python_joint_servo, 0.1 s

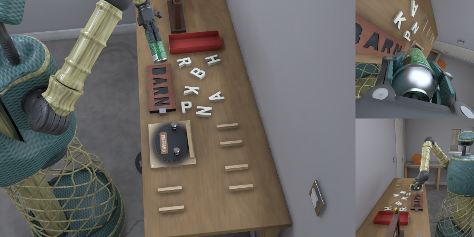R joints 131 -9 42 88 -50 -105 73, 665 28 264, -17 -80 -57, -12 -56 82, 64. Torso joints 658. Camera 7 -1323 1470, 31 56 -77, 85 -53 -4
arm.servo_j([2.293, -0.161, 0.737, 1.536, -0.869, -1.838, 1.273])
arm.gripper.move(0.064)
torso.move(0.658)

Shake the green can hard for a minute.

arm.servo_j([2.348, -0.184, 0.722, 1.650, -1.000, -1.852, 1.191])
arm.gripper.move(0.054)
